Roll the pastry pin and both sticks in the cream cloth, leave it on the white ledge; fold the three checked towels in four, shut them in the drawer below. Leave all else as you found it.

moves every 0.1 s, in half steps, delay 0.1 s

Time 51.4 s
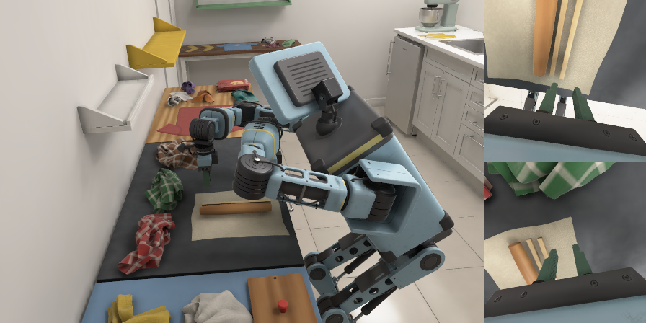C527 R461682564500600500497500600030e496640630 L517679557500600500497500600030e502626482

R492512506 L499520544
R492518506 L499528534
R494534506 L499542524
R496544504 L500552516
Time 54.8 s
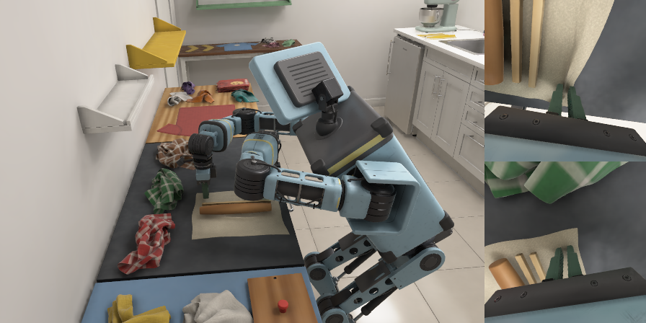C527 R459695563499600500496500600009e496648630 L517696566500600500498500600011e502635490

R500508496 L498506494
R500506496502500500495 L500506494500500500497
R500508496 L500506494
R498508496
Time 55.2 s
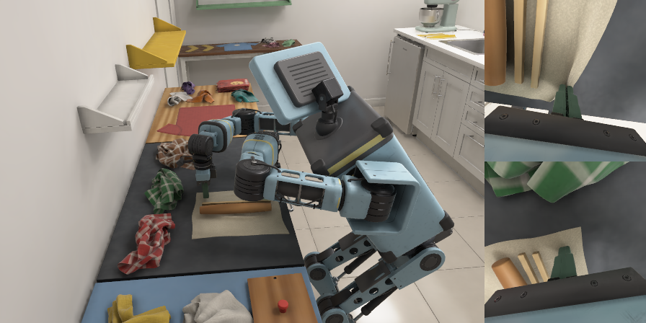C527 R459695562500600500496500600000e496648629 L517696565500600501498499600002e501635489

R500506498
L500506498498500500497
hold
hold
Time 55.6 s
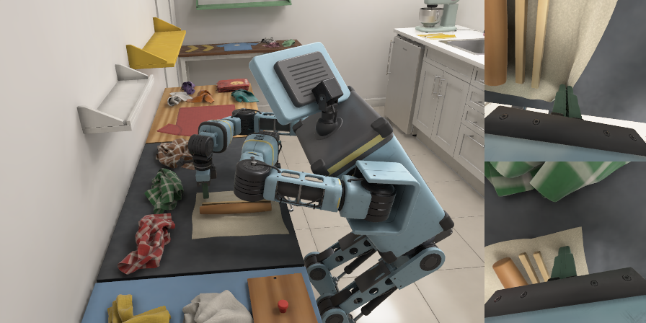C527 R459695562500600500496500600000e495648629 L517696565499600500498500600001e501635489

R498500500 L498506498500500498504
R498498500500500500510
R498496502500500500507
R500492502500500500506 L500506498
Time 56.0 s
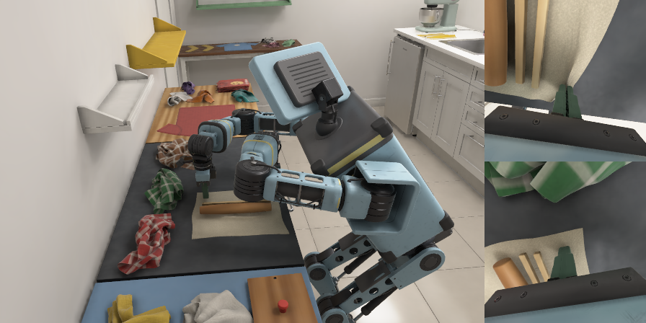C527 R459695562500600500496500600010e495647629 L517696565500600501498499600001e501635489

R500492502
R498496502500500500519
R498498504
R500500504500500500513
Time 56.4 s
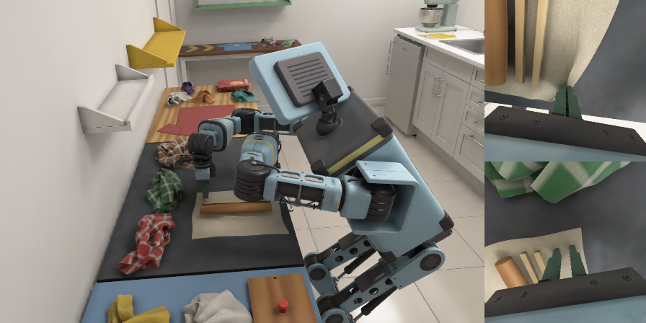C527 R459694563500600500496500600025e496647629 L517696565500600501498499600001e501635489

R500500502
R500502502
R500504502
R500506502
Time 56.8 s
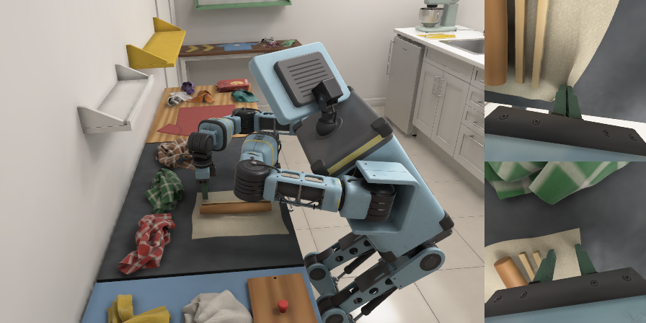C527 R459694563500600500496500600038e496647630 L517696565500600501498499600001e501635489

R500508500
R500508500
hold
hold
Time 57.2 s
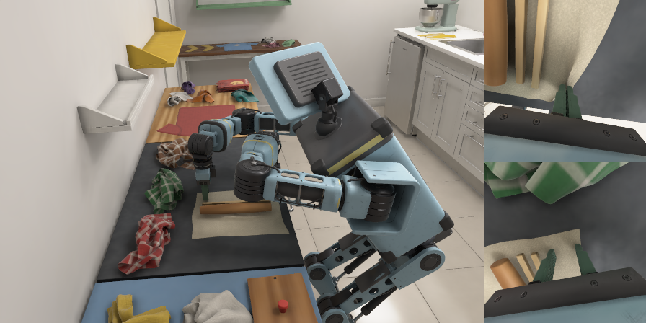C527 R459695563500600500496500600038e496648630 L517696565500600501498499600001e501635489

R498502500
R498504500
R500508500
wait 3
R500508500500500498496
hold
